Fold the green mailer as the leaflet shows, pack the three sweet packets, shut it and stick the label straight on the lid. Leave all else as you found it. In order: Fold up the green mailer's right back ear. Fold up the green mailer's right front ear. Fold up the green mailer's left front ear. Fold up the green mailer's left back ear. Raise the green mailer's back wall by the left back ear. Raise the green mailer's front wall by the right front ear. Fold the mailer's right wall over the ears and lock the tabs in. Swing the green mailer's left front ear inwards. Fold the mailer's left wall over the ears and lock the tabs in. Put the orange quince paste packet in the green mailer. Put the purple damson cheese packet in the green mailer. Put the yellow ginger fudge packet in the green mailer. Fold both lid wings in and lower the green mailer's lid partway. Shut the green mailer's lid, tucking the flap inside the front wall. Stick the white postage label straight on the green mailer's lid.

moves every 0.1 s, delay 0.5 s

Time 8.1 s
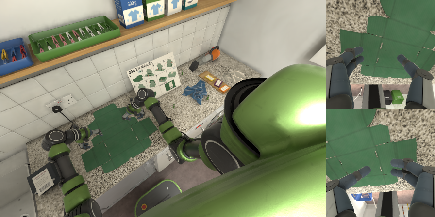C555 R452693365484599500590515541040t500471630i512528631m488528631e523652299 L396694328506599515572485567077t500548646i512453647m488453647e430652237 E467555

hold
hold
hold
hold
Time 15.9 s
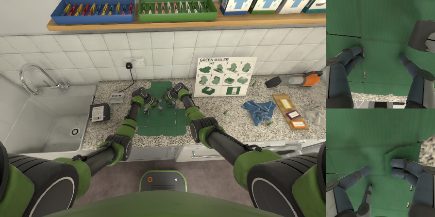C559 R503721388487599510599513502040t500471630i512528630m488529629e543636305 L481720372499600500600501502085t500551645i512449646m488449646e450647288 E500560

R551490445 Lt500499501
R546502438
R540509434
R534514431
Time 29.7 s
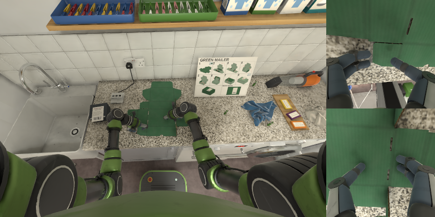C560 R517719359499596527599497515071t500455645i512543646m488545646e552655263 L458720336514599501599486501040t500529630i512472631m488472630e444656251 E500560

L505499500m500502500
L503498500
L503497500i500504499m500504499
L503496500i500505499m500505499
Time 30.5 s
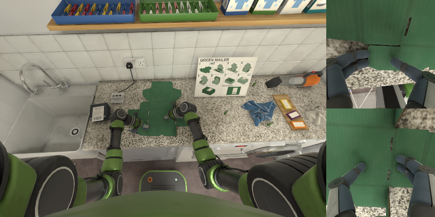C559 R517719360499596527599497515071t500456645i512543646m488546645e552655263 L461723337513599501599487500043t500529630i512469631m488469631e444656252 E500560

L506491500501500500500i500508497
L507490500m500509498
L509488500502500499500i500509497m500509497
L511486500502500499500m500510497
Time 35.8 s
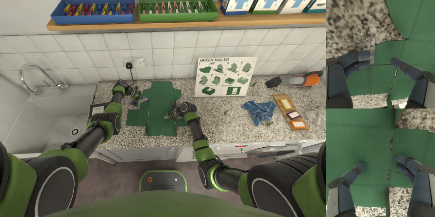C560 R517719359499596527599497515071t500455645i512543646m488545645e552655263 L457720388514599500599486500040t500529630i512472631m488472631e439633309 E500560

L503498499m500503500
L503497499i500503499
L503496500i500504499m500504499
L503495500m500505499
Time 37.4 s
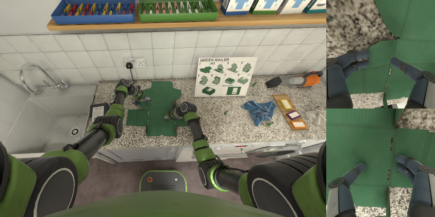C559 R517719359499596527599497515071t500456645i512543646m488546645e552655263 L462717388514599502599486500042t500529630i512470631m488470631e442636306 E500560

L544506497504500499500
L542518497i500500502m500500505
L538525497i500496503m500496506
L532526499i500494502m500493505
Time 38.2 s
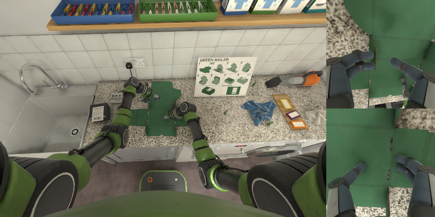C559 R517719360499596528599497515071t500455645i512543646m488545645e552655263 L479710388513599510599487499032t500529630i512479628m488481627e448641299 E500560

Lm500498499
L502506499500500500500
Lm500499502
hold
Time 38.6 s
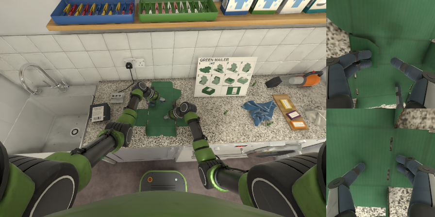C559 R517719359499596527599497515071t500455645i512543646m488545645e552655263 L488718388514598510599486499038t500529630i512473630m488473632e452639301 E500560

Lm500500503
L501503499499500500500t500495500i500505500m500503502
L499500501497500501500m500504502
L495495502496500502500t500495500i500505500
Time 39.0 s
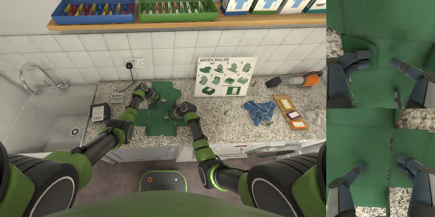C559 R517719360499596528599497514071t500456645i512543646m488546645e552655263 L490721388514598511599486499040t500529630i512473630m488471629e453638303 E500560

L490489503495500503500t500495500i500505500m500504501
L484484504495500504500t500495500i500505500m500504500
L479482504494500504500t500495500i500505500m500505500
L476485504494500504500t500495500i500505500
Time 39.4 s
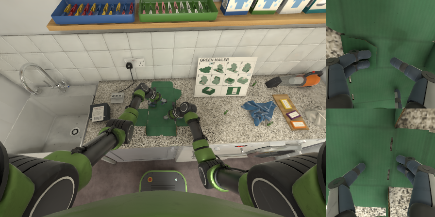C559 R517719360499596528599497514071t500456645i512543646m488546645e552655263 L490721388513599510599487499037t500527630i512474630m488471629e453638303 E500560

L475489504494500504500t500495500i500505500m500504500
L476493504494500504500t500495500i500505500m500505500
L477496504494500504500t500495500i500505500
L479499504494500505500t500495500i500505500m500504500
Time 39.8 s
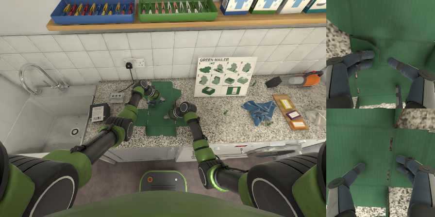C560 R517719359499596527599497515071t500455645i512543646m488545645e552655263 L486718389509599505600491500025t500521629i512480630m488476630e452636305 E500560

L482500504495500505500t500495500i500505500m500505500
L486501503495500504500t500495500i500505500
L489501502497500504500t500495500i500505500m500504500
L493501501t500495500i500502500m500505500
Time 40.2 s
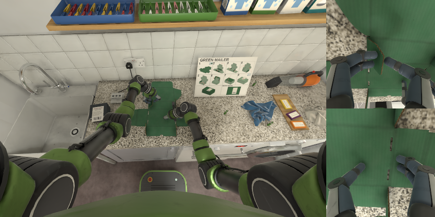C559 R517719359499596527599497515071t500455645i512543646m488545645e552655263 L478714390505600498600495500014t500515629i512486630m488481630e450633309 E500560

L496501500t500501500i500499500
Lm500505501
Lm500505500
L500500499502500500500m500505500
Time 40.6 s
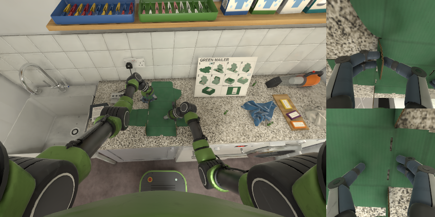C560 R517719359499596527599497515071t500455645i512543646m488545645e552655263 L472714391500600492600500501004t500510630i512491631m488486630e449628314 E500560

L500497496505500500500t500496498i500502499m500502499
L501495491509500500500t500490493i500507496m500505496
L501493487512500501500t500485489i500511493m500509493
L501492483514499501500t500485489i500511493m500511492
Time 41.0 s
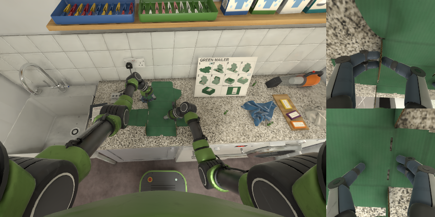C559 R517719359499596527599497515071t500455645i512543646m488545645e552655263 L471714391499600492600502501002t500510630i512490631m488491631e449627315 E500560

L501492480516500501500i500511495
L501494478517500501500t500487491m500511493
L501496476518500502500
L501500474519500502500
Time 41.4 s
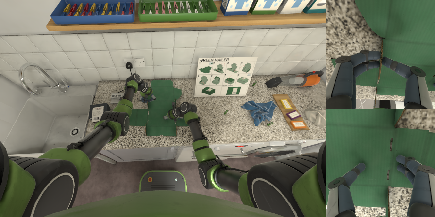C560 R517719359499596527599497515071t500455645i512543646m488545645e552655262 L471713389498600498600502501000t500508629i512492630m488492631e448633309 E500560

L502503473519500502500
L501506474519501503500
L501510475518501503500
L501513477517501503500
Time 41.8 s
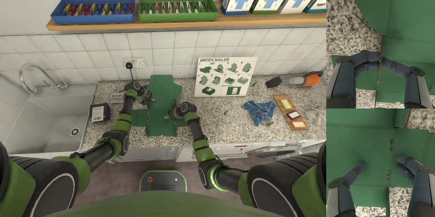C560 R517719359499596527599497515071t500455645i512543646m488545645e552655262 L471711384497599517600503502000t500507628i512492629m488492630e448645292 E500560

L501515479517501503500t500488492i500511494m500512492
L501516482515501504500
L501517485514502504500
L501515489510502503500
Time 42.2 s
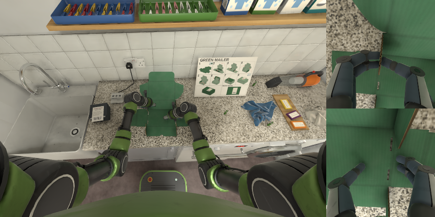C559 R517719359499596527599497515071t500455645i512543646m488545645e552655263 L471710378494592538600505502000t500506628i512492629m488492631e447653273 E500560

L501512493506501502500t500489494m500512491
hold
hold
hold
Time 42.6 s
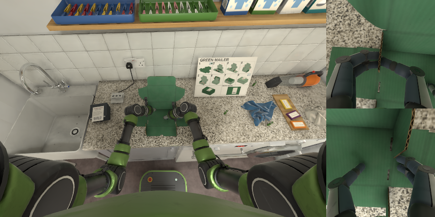C559 R517719360499596527599497515071t500456645i512543646m488545645e552655264 L471713373491583556600508503000t500506627i512492629m488492631e446656258 E500560

hold
L501508500
L500511500
L500513500t500490494m500513490
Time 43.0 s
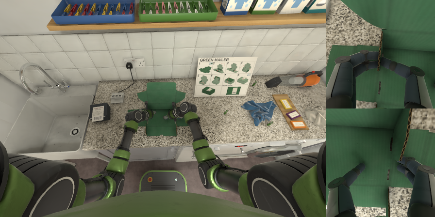C559 R517719360499596528599497515071t500456645i512543646m488545645e552655264 L471715371490578562599510503000t500506627i512491629m488492631e445656252 E500560

L500513500
L501513501t500491495
L501512502
L501512502
Lt500492497i500513494
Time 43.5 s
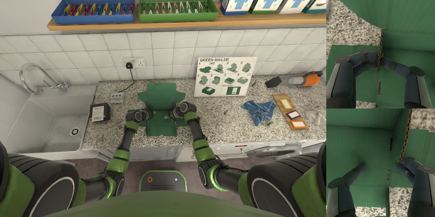C559 R517719360499596528599497515071t500456645i512543646m488545645e552655264 L471715371490577563599510503000t500505627i512491629m488492631e445656252 E500560

hold
Lt500489493i500512495m500511493
hold
hold
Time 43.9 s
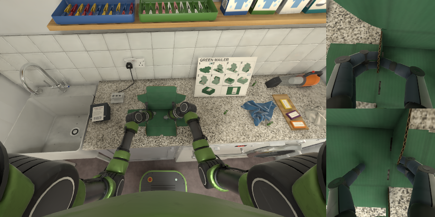C559 R517719360499596528599497515071t500456645i512543646m488545645e552655264 L471717370490577563599510503000t500505626i512491629m488492630e445656252 E500560

R507506495 L500510503
R511497495 L500512503
R511496495 L500513503
R507496498t500502500 L500514502
Ri500501500m500501500
hold
Rt500499500
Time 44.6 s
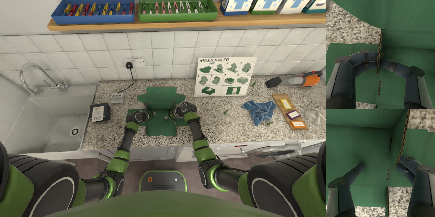C559 R518719359499596527599497515072t500454645i512543646m488543646e552655264 L471717370490577562599510503000t500504625i512491629m488491630e445656252 E500560

L500514500
L500515500
hold
hold
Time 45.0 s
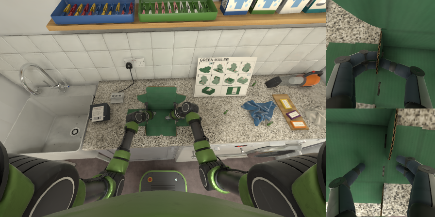C559 R520718358500596526599496514070t500456646i512543646m488543646e552655262 L470717371490577563599510503000t500504624i512490629m488491629e445656252 E500560

hold
L499514499
hold
R499501502
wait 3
R505483499501500500500t500503495i500496494m500496494
R510467496503501500500t500512484i500488484m500488484
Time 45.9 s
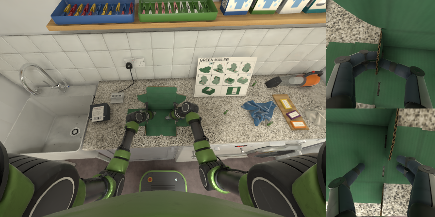C559 R520718358500597526599496514072t500455646i512543646m488544646e552655262 L471717371490577563599511503000t500504623i512490629m488491629e445656252 E500560

R511460486510502501500m500488485 L499514499
R509465475518503502500t500511489i500490490m500489490
R505475465525504503500t500501500i500502500m500501500
R503483460529504504500t500505497i500497499m500497498
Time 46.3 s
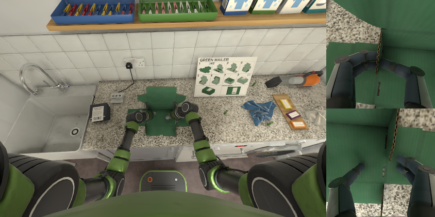C559 R520717358500597526599496514072t500455646i512543646m488544646e552655262 L471717371490577563599511503000t500504623i512490629m488491629e445656252 E500560

R501489457531505504500t500501498i500496499m500496499
R500492457532505504500t500502497i500497498m500498498
R499494457533505504500t500502500m500499500
R500495460531505504500t500508498i500496499m500496499 L499515499
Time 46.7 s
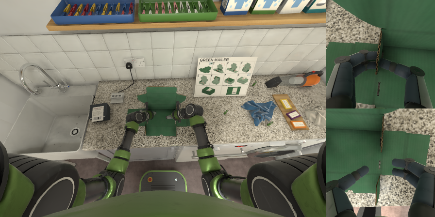C559 R523706353500592538599496511045t500468630i512530631m488530631e554656252 L471717371490577562599511503000t500504623i512490629m488491629e445656252 E500560

R502497471522504503500t500503500i500497500m500497500
R503499484512503501500t500503499m500497499
Rt500507497i500493498m500493498
Rt500499501i500500501m500500501
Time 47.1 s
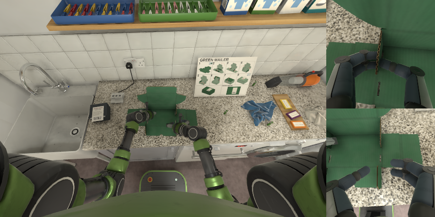C559 R523701341498574567600498505041t500470629i512528630m488528631e560653224 L471717371490577563599511503000t500504623i512490629m488491629e445656253 E500560

R500502501i500501501m500501501
hold
Rt500498501
hold
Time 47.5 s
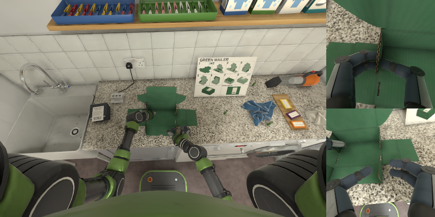C559 R523699332499556583600500501033t500475628i512525630m488525630e568646209 L471718371490577563599511503000t500504623i512490629m488491629e445656253 E500560

R498506503500501500500t500505500i500495500m500495500
R496516504
R496524507500502500500t500505500i500495500m500495500
R497529510t500505500i500495500m500495500
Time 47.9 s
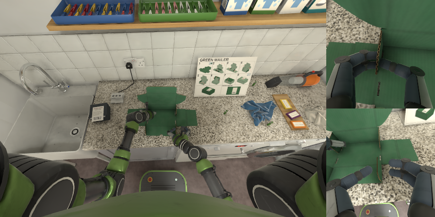C559 R523699332499556583600500500034t500474629i512525631m488524631e569646208 L471718371490577563599511503000t500504623i512490629m488491629e445656253 E500560

R499530512t500505500i500495500m500495500
R499530513t500505500i500495500m500495500
R500525510t500505500i500495500m500495500
R500515507t500505500i500495500m500495500
R500507504t500505500i500495500m500495500
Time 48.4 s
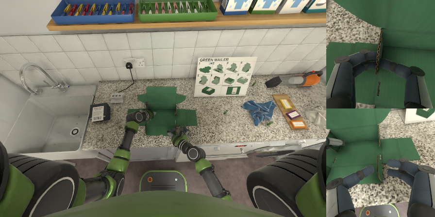C559 R523703332500556583600500499025t500478629i512520631m488520631e569647210 L471718371490577563599511503000t500504623i512490629m488491629e445656253 E500560

Rt500505500i500495500m500495500
Rt500505500i500495500m500495500
Rt500505500i500495500m500495500
Rt500505500i500495500m500495500
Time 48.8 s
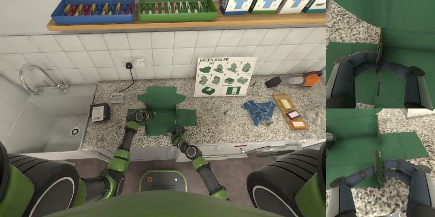C559 R522713336501556583600500499014t500484629i512515631m488515631e567649215 L471718371490577563599511503000t500504623i512490629m488491629e445656253 E500560

Rt500502499i500498499m500499499
R498499503498500500500t500505496i500496497m500496497
R498497507494500500500t500508493i500494495m500494495
R499494511491500500500
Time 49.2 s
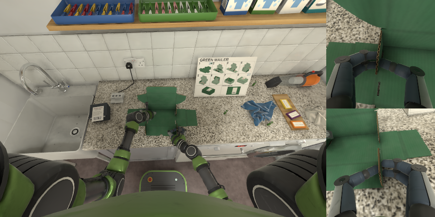C559 R522714336501556583600500498002t500490629i512509631m488509631e566650216 L471718371490577563599511503000t500504623i512490629m488491629e445656253 E500560

R500493514487500500500t500509494i500493496m500492496
R500493516485500500500t500508495
R500493520483500500500
R500494523481500500500
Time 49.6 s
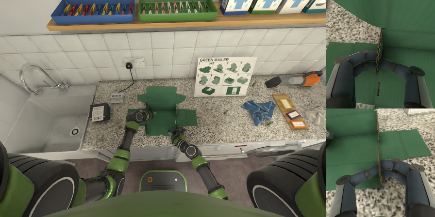C559 R522714336501557582600500499000t500492629i512508631m488508631e566649216 L471718371490577563599511503000t500504623i512490629m488491629e445656253 E500560

R500495526480501500500
R499498527479501500500
R499500528478501501500 L499516498
R498502527478501501500
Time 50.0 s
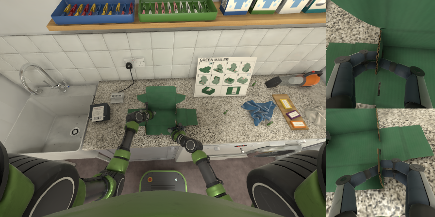C559 R522712340501567574600500499000t500492628i512507630m488509630e564651219 L470717371490577563599511503000t500504623i512490629m488491629e445656253 E500560

R498505526479500501500
R498508524480500500500
R498512522480500500500t500507496i500494497m500487494
R498512517484501501500
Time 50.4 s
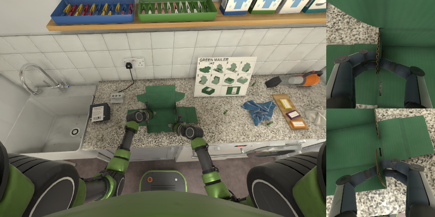C559 R522711346501582557600499499000t500493628i512507630m488511631e559654229 L470717372490577563599511503000t500504623i512489630m488491629e444656253 E500560

R499511511489501501500
hold
hold
Rt500506498m500487494
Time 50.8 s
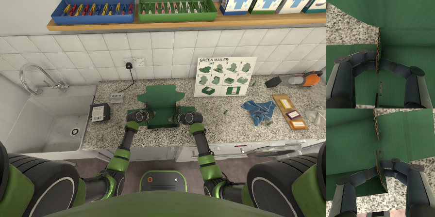C559 R523712353501593537600499499000t500493627i512507630m488511631e555656246 L471718372489577563599511504000t500504623i512489630m488491629e445656254 E500560

R498506500
hold
R498509503495500500500
R498510506491500500500
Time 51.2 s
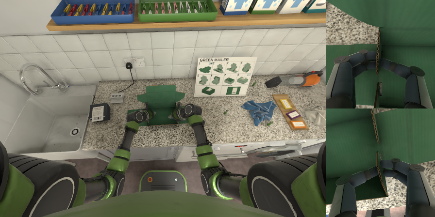C559 R523714356501597526600500498000t500493627i512507630m488511631e553656256 L471718371489577563599511504000t500504623i512489630m488491629e445656253 E500560

R498511508487500500500
R497511508486500500500
R497511508485500500500
R498510507486500499500
hold
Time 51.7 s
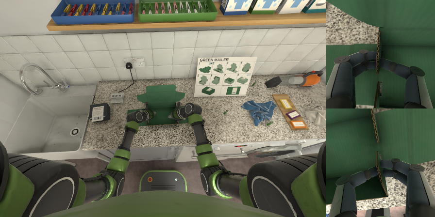C559 R523714356501597523600499499000t500493628i512507630m488511631e553656257 L471718372489577563599511504000t500504623i512489630m488491629e445656253 E500560

R498506502495501500500
R498504500
hold
hold
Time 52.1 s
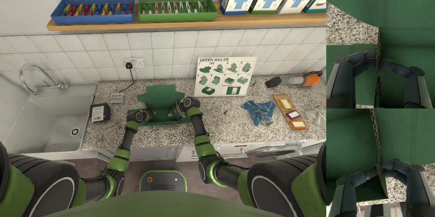C559 R523716358502600508600498499000t500493628i512506630m488510631e551654267 L471718371489577563599511504000t500504623i512489630m488491629e445656253 E500560

Rm500487493 L498514497499501499500t500492497i500513494m500512495
R498505500 L498512499501499494500t500494499i500511495m500510496
R498506500 L498510501502497489500t500495500i500510496m500509497
R498507500 L498515503502497490500t500496500i500509496m500508497
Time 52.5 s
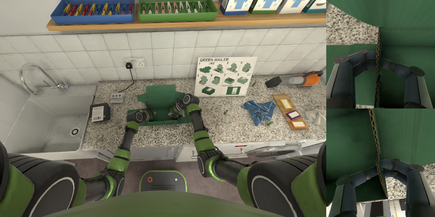C559 R523716359502600502600498499000t500493628i512506630m488510631e551653273 L471718371489577563599511504000t500504623i512489630m488491629e445656253 E500560

L498519505t500496500i500508497
R498507499 L499520505m500507497
L499516505t500496499i500506498m500507498
L499511503500500499500m500506498
R498506498 L499510502
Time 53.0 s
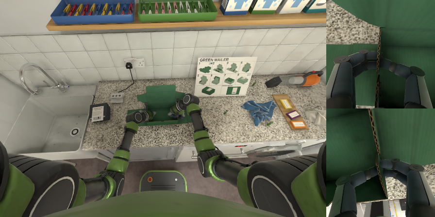C559 R523717359502600502600498499000t500493628i512506630m488510630e551653273 L471718371492577564600506505000t500504624i512490630m488491630e444656252 E500560

R498507498 L499511501t500496499
L499512501
R498507498 L499512501
R498508498 L499512501
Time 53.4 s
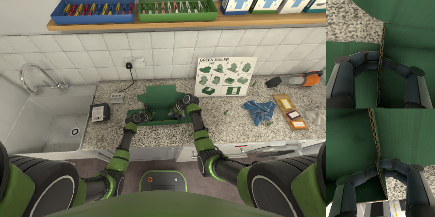C559 R523717359502600502600498499000t500493628i512506630m488510630e551653273 L471721372495576564600501507000t500506626i512491629m488491629e445656253 E500560

Lt500496499
L500512501
hold
R499508497
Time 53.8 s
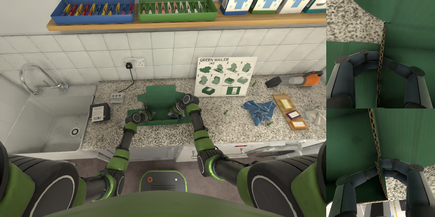C559 R523717359502600502600498499000t500493628i512506630m488510630e551653274 L470721373495577564600500507000t500506626i512491629m488491629e445656254 E500560

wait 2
Rt500503499i500497498m500494497 L500512500
Rt500501500i500500501m500499500 L500513500
Rt500498500i500502500m500501500
Rt500497500i500503500m500503500
Rt500496500i500504500m500504500 L500513500
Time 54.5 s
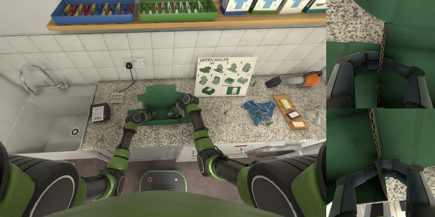C559 R523718360502600502600498499000t500493628i512506630m488510630e551653274 L470722373495577564600501507000t500506627i512491629m488491628e445656254 E500560

R499501501500500500500t500491500i500510500m500508500
Rt500484500i500517500m500516500
Rt500484501i500517500
Rt500488501m500509501
R500501501
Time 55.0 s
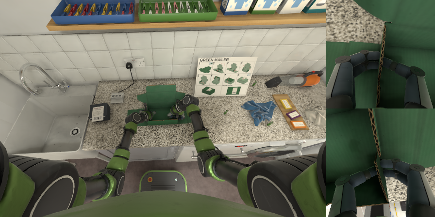C559 R523719359502600501600498499002t500491628i512508630m488512630e551653273 L471722373495577564600501507000t500506627i512492629m488491628e445656254 E500560

hold
hold
R500494501
R500482501
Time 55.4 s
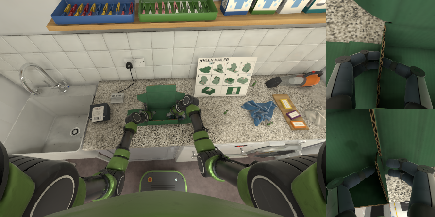C559 R522719359502600501600498499029t500477629i512522630m488525630e551653273 L471722373495577564600501507000t500506627i512492629m488491628e445656254 E500560

R500468501
R499455500
R512453504499499503500
R534460511499497509500
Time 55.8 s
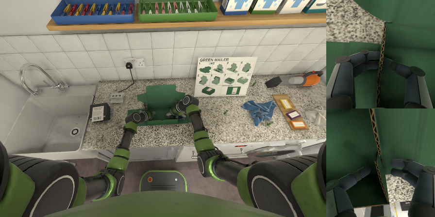C559 R522719359502600502600498499040t500471630i512528631m488528631e551653273 L471722373495577564600501507000t500506627i512492629m488491628e445656254 E500560

R555471517498496514500
R567479521498495517500
R570491522499496517500
R568506521499496514500
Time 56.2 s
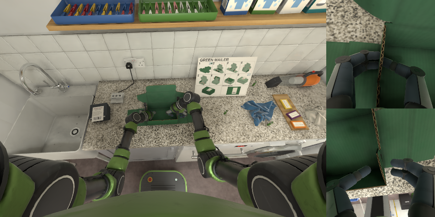C559 R522709359502600502600498499040t500471630i512528631m488528631e551653272 L471722373495577564600501507000t500506627i512492629m488491628e445656254 E500560

R558527516
R543547510500498502500
R526556505500499497500
R512553502500499494500
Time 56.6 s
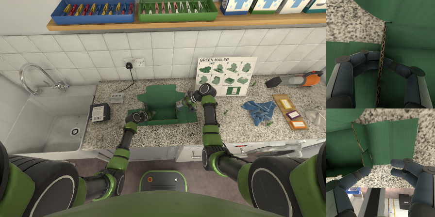C559 R539699364487599500599513503040t500471630i512528631m488528631e556651277 L471722373495577564600500507000t500506627i512492629m488491628e445656254 E500560

R504540500500500494500
R500523500
hold
R499503500
